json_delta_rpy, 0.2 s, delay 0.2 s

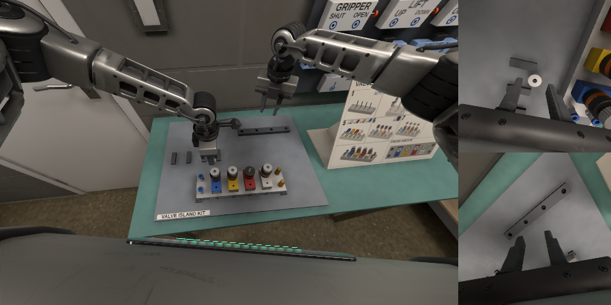R 530 -106 964, 0 0 -100, -30 -95 0, 34. L 383 84 877, 0 0 -100, -99 -15 0, 41. Base. Head 4 57. Camera 110 5 1330, 54 4 -84, 7 -100 0

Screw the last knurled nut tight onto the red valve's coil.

{"left": {"position": {"x": -0.4, "y": -0.3, "z": -11.6}}}
